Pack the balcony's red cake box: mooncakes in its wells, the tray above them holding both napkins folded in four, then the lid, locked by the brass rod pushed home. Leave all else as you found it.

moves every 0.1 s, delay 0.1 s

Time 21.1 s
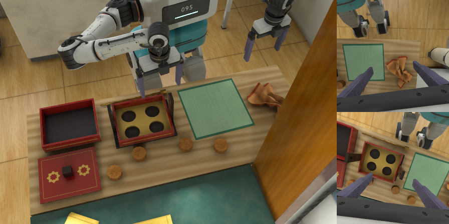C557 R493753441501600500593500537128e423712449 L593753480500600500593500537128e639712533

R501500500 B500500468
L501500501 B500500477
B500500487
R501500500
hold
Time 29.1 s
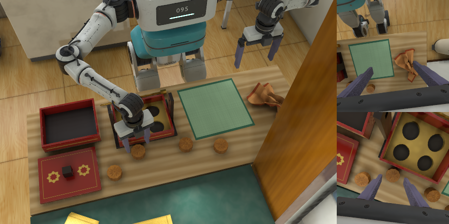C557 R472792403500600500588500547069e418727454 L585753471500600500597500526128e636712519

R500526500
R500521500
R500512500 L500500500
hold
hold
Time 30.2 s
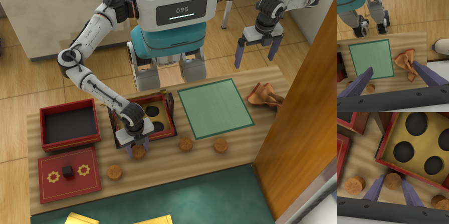C557 R472804403500600500588500547054e418732454 L585753471500600500597500526128e636712519

hold
hold
hold
R500489500
R500475500
R499462502
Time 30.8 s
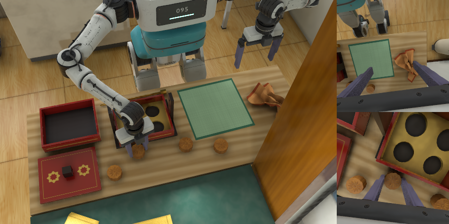C557 R472799403500600500588500547052e417730454 L585753471500600500597500526128e636712519

R498456506
R494461519e486483508
R490472532e478486513
R487488541
R487503542
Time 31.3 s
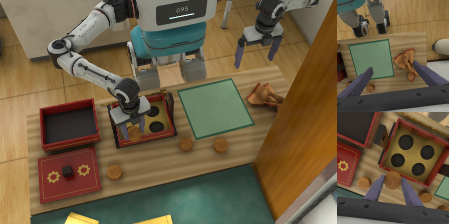C557 R469782413500600499588500547052e412723458 L585753471500600500597500526128e636712519

R490517531
R495528517
R499530507
R500525502
R500514501
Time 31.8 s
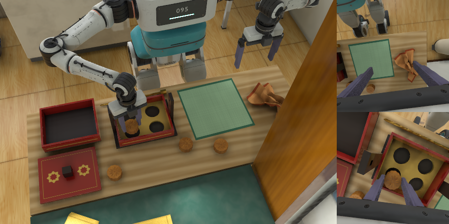C557 R466793425500600500588500547052e402727464 L585753471500600500597500526128e636712519

hold
hold
hold
R500507499
R501513498
R501514499
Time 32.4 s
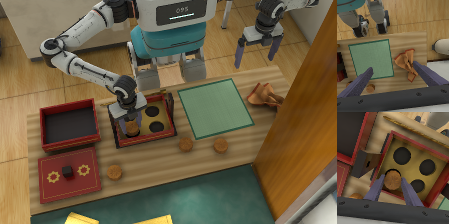C557 R466796425500600500588500547052e402729464 L585753471500600500597500526128e636712519

R500512500
R500507500
hold
hold
R500500500500500500516
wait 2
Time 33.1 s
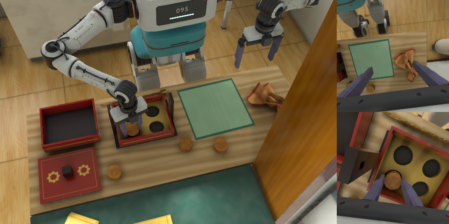C557 R466801424500600500588500547052e403731464 L585753471500600500597500526128e636712519

hold
hold
hold
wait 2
R500488500
R501474500e500488500 Le500499500
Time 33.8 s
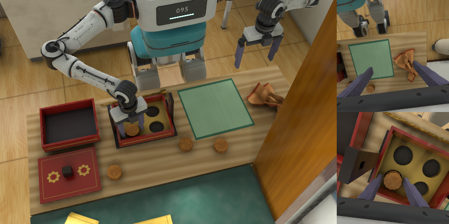C557 R466801425500600500588500547068e403731464 L585753471500600500597500526128e636712519

R505463499
R512460497500502500500
R527473493500508500500
R542489489500513500500
R550500487500515500500
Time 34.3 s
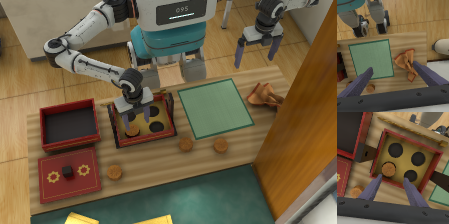C557 R475784422500600500592500540068e408725460 L585753471500600500597500526128e636712519

R551504487500515500500e545496479
R550505487500514500500
R550504487500514500500
R551505487499514499500
R549505487499513499500
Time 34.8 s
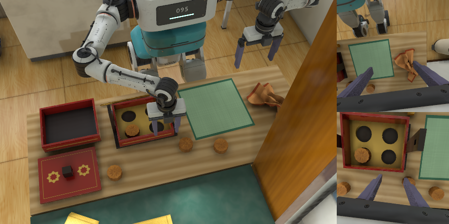C557 R503786414499600501599501513068e433723448 L585753471500600500597500526128e636712519

R542504489499511499500
R532503492499509499500
R517502495499505499500
R505501498
hold
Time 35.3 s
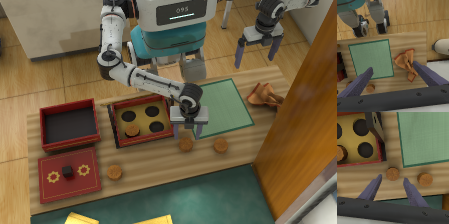C557 R519788409500600500600500496068e454724446 L585753471500600500597500526128e636712519

R500500500
R500502500500500500500
R500510500
R500519500e499504500
R500525501e497509500
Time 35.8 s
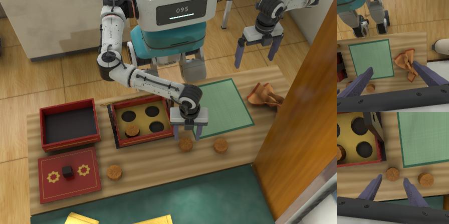C557 R519791409500600500600500497068e454726446 L585753471500600500597500526128e636712519

R499528501e498513499
R499527501
R500521501
R500511501
hold
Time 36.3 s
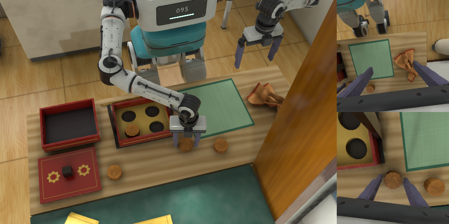C557 R519804410500600500600500497068e453731445 L585753471500600500597500526128e636712519

hold
hold
R500500500500500500482
hold
hold
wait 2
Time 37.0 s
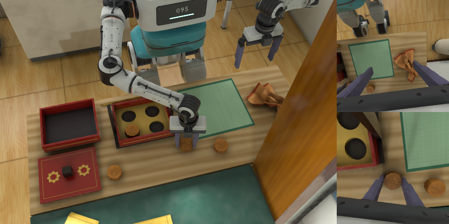C557 R519804410500600500600500497054e453732446 L585753471500600500597500526128e636712519

hold
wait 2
R500488500
R500475500
R498461501
R494455503
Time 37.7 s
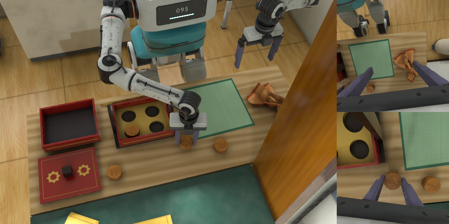C557 R519797410500600500600500497053e453729445 L585753471500600500597500526128e636712519

R483461511e478479502
R471473520
R462486525
R459496528
R458502528
